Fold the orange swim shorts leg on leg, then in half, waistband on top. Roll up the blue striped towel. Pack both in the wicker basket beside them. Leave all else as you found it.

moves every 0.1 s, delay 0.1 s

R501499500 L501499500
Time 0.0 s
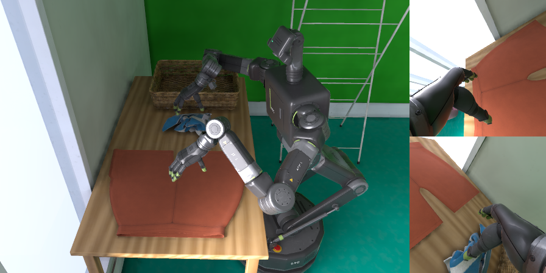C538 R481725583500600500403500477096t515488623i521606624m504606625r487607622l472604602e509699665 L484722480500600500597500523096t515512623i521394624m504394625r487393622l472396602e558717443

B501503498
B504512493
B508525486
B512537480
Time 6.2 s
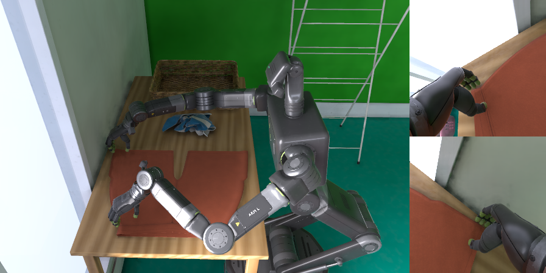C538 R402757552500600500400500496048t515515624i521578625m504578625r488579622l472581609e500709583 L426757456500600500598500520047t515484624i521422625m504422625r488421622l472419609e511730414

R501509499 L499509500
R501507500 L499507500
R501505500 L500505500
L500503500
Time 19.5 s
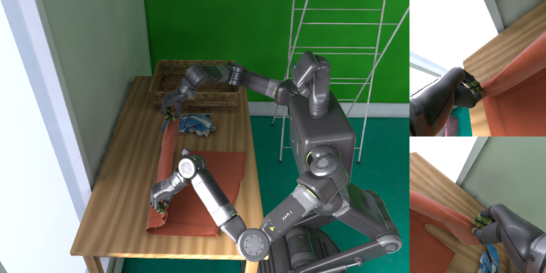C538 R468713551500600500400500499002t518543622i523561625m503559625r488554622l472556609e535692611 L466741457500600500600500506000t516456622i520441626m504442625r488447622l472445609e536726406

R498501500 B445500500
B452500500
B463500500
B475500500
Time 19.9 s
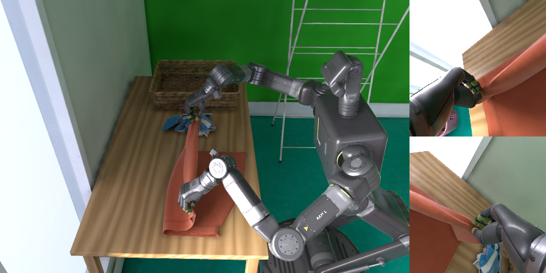C538 R491713550500600500400500499002t518543622i523561625m503559625r488554622l472556609e558693610 L489741457500600500600500506000t516456622i520441626m504442625r488447622l472445609e560726406

B489500500
hold
hold
hold
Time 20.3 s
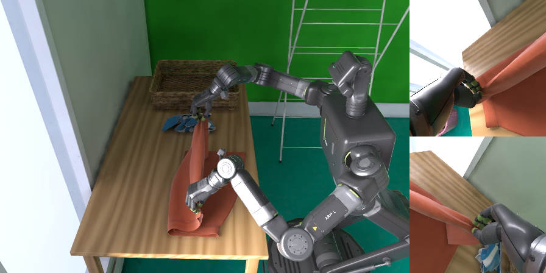C538 R495713550500600500400500499002t518543622i523561625m503559625r488554622l472556609e565693610 L493741457500600500600500506000t516456622i520441626m504442625r488447622l472445609e567726406

hold
hold
hold
hold
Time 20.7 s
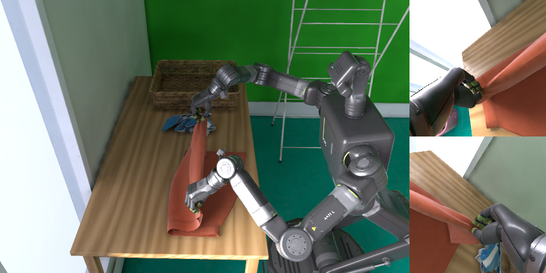C538 R495713550500600500400500499002t518543622i523561625m503559625r488554622l472556609e565693610 L493741457500600500600500506000t516456622i520441626m504442625r488447622l472445609e566726406

hold
hold
hold
hold
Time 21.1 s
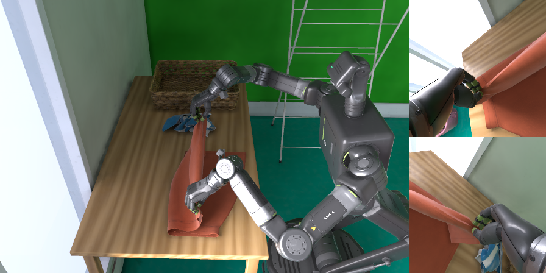C538 R495713550500600500400500499002t518543622i523561625m503559625r488554622l472556609e565693610 L493741457500600500600500506000t516456622i520441626m504442625r488447622l472445609e566726406

hold
hold
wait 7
R501499500 L501500500
R501500500
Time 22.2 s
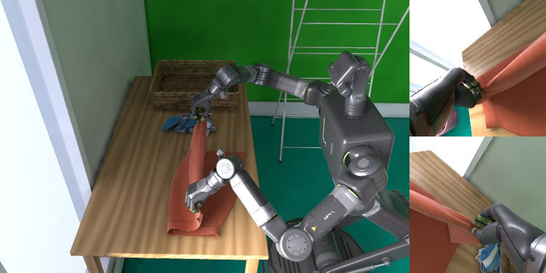C538 R495713550500600500400500499002t518543622i523561625m503559625r488554622l472556609e565693610 L493741457500600500600500506000t516456622i520441626m504442625r488447622l472445609e566726406

Re502496499 L501500500e504495501
Re504492499 Le507491501
R501498500e506489499 L501499500e509488502
Re506490499 Le509489502
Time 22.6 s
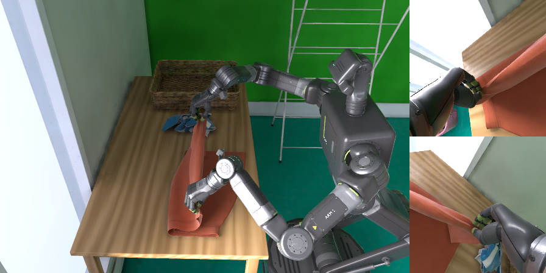C538 R495713550500600500400500499002t518543622i523561625m503559625r488554622l472556609e566691610 L493741457500600500600500506000t516456622i520441626m504442625r488447622l472445609e568724406

Re506488499 Le509486502
Re507487499 Le510485502
Re507487499 Le510485503
Re506488499 L502499500e509486503
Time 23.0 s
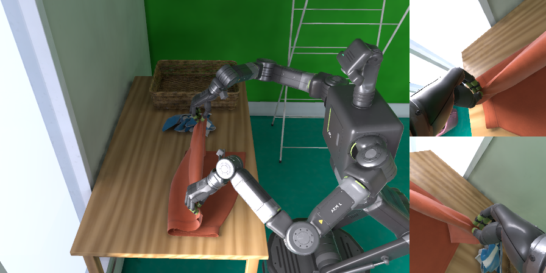C538 R495713550500600500400500499002t518543622i523561625m503559625r488554622l472556609e568686610 L493741457500600500600500506000t516456622i520441626m504442625r488447622l472445609e572719407

R502499500e505489499 Le507487502
Re504490499 L501498500e506489502
Re503492499 Le504491502
R501498500 L501498500
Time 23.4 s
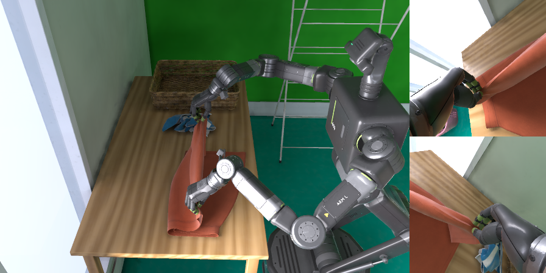C538 R495713550500600500400500499002t518543622i523561625m503559625r488554622l472556609e571681610 L493741457500600500600500506000t516456622i520441626m504442625r488447622l472445609e575713408

Re501497499 Le501497501
hold
hold
hold
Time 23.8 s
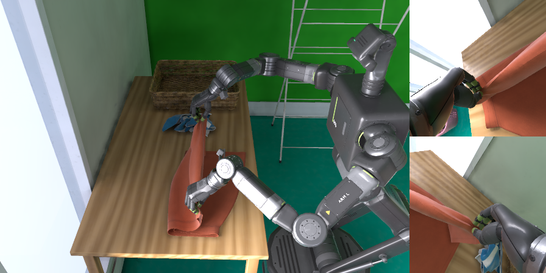C538 R495713550500600500400500499002t518543622i523561625m503559625r488554622l472556609e571679610 L493741457500600500600500506000t516456622i520441626m504442625r488447622l472445609e576712408

hold
hold
hold
R496497500 L497496499
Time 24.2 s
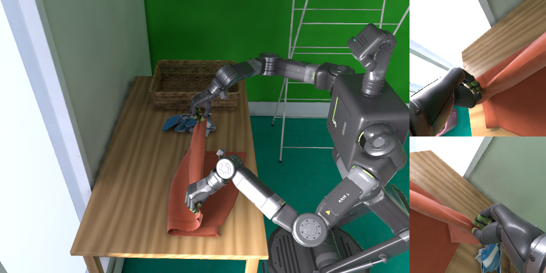C538 R495713550500600500400500499002t518543622i523561625m503559625r488554622l472556609e571680610 L493741457500600500600500506000t516456622i520441626m504442625r488447622l472445609e576712408

R491496501 L493495500
R486495501 L489493500500501500500
R483494501500501500500 L487493500
R480493500 L485491500
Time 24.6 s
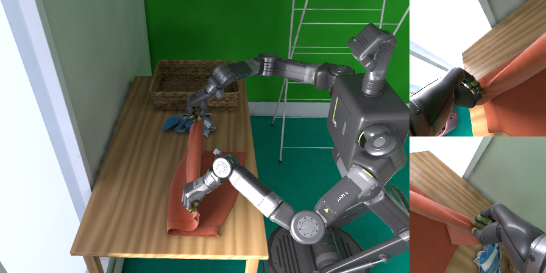C538 R490712551500600500400500499002t518543622i523561625m503559625r488554622l472556609e570679608 L489739457500600500600500506000t516456622i520441626m504442625r488447622l472445609e574711409

R478493500 L484490500500501501500
R477494501 L483490499
R476493501 L483489500500501500500
R477493501500501501500 L483490500500501500500
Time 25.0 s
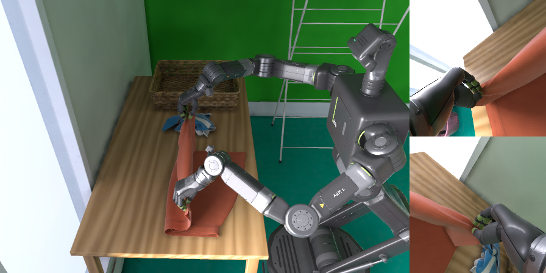C538 R481710551500600500400500499002t518543622i523561625m503559625r488554622l472556609e566677602 L482736457500600500600500505000t516456622i520441626m504442625r488447622l472445609e570707413

R477493501 L483489500
R479494501 L485491500
R482494500500501500500 L487491500500501501500
R485494500 L489493500
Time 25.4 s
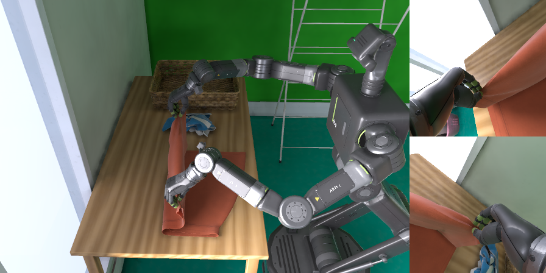C538 R471708551500600500400500500002t518543622i523561625m503559625r488554622l472556609e562675595 L475733457500600500600500503000t516456622i520441626m504442625r488447622l472445609e566703418

R489495500 L491494500
R494497501 L496495500
hold
hold
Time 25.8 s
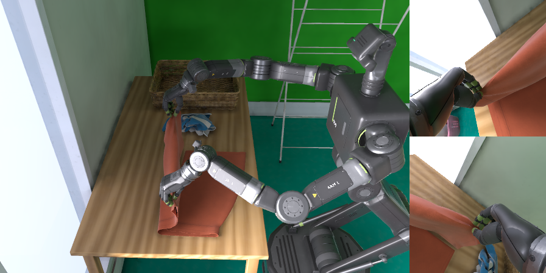C538 R466707551501600499400501501002t518543622i523561625m503559625r488554622l472556609e559673589 L471731457500600500600500503000t516456622i520441626m504442625r488447622l472445609e564701421

L501499500
hold
L501499500
hold
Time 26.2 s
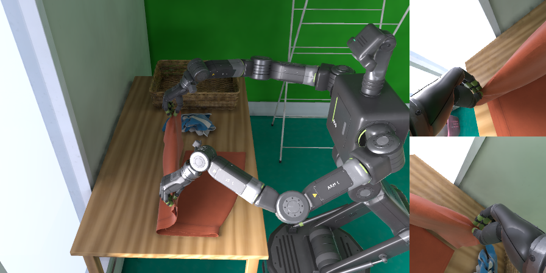C538 R466707551500600500400500501002t518543622i523561625m503559625r488554622l472556609e559673589 L471731457500600500600500503000t516456622i520441626m504442625r488447622l472445609e564701421

hold
hold
hold
hold
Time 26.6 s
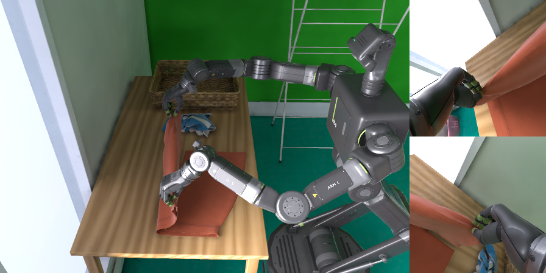C538 R466707551500600500400500501002t518543622i523561625m503559625r488554622l472556609e559673589 L471731457500600500600500503000t516456622i520441626m504442625r488447622l472445609e564701420

hold
hold
hold
hold
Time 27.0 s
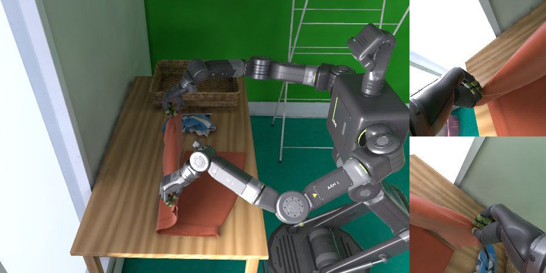C538 R466707551500600500400500501002t518543622i523561625m503559625r488554622l472556609e559673589 L471731457500600500600500503000t516456622i520441626m504442625r488447622l472445609e564701420

hold
hold
hold
hold
hold
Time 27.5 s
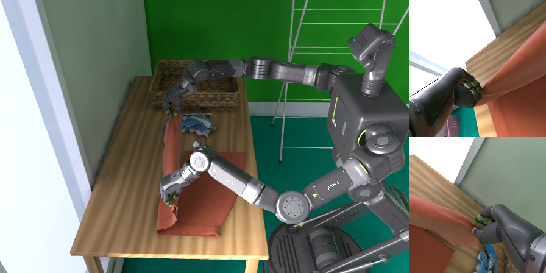C538 R466707551500600500400500501002t518543622i523561625m503559625r488554622l472556609e559673589 L471731457500600500600500503000t516456622i520441626m504442625r488447622l472445609e564701420

hold
hold
hold
hold
hold
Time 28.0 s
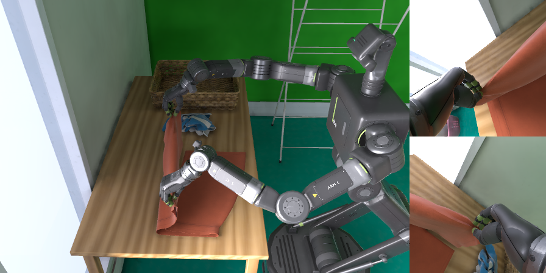C538 R466707551500600500400500501002t518543622i523561625m503559625r488554622l472556609e559673589 L471731457500600500600500503000t516456622i520441626m504442625r488447622l472445609e564701420

hold
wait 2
R506500500500501501500 L503500500500501500500
R510501499 L505501500
R514503499500501502500 L507502500500501501500
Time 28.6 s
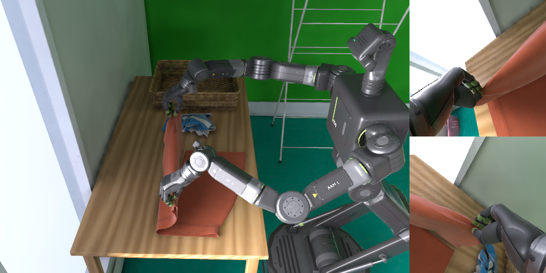C538 R467707551500600500400500501002t518543622i523561625m503559625r488554622l472556609e560674590 L472731457500600500600500503000t516456622i520441626m504442625r488447622l472445609e564701420

R515504499500501502500 L508501500500502502500
R517506500500501502500 L509502499500502502500
R518506500500502501500 L509503500500502502500
R519507500500502502500 L509504500500502502500
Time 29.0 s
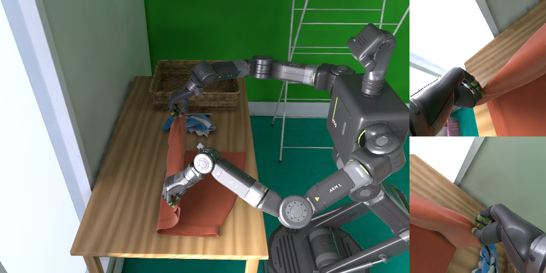C538 R473710551497600500400497503002t518543622i523561625m503559625r488554622l472556609e562676596 L474732457498600500600502500000t516456622i519441626m504442625r488447622l472445609e566704417

R520508499500502502500 L509504500500502502500
R521509499500502502500 L510505499500502502500
R522509499500502502500 L511505499500502503500
R522510499500502502500 L511506499500502503500
